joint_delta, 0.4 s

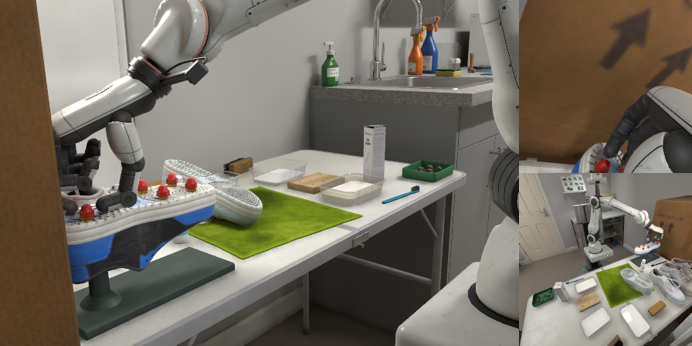R joints -37 9 103 25 38 -60, 506 448 856, 5 10 -99, 45 89 12, 9, tips 23 45 154, 25 89 156, 9 62 103, -14 58 90, -31 57 81. Torso joints 282. Base. Camera -112 767 1072, 66 -71 -24, -74 -67 -3

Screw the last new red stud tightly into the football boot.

R541557429558671217499t501500501i500500500m500500503r500499503l501499503 B500500500
